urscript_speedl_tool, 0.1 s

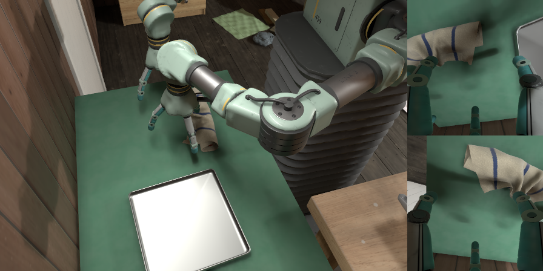R -120 666 769, 1 100 -5, 5 -5 -100, 142, tips 0 -82 146, 71 41 146, -71 41 147. L -61 665 599, -2 100 4, 47 5 -88, 142, tips 0 82 147, 71 -41 146, -71 -41 147. Base. Camera 753, 0 76 65, 100 0 0

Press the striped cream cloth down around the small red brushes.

speedl(in_tool([0.000, 0.000, 0.000, 0.00, 0.00, 0.00]), a=5) # right
rq_move(0) # right
set_thumb([0.000, 0.000, 0.000]) # right
set_index([0.000, 0.000, 0.000]) # right
set_middle([0.000, 0.000, 0.000]) # right
speedl(in_tool([-0.002, -0.005, 0.001, 0.00, 0.00, 0.00]), a=5) # left
rq_move(0) # left
set_thumb([0.000, 0.000, 0.000]) # left
set_index([0.000, 0.000, 0.000]) # left
set_middle([0.000, 0.000, 0.000]) # left
set_base([0.000, 0.000, 0.00])
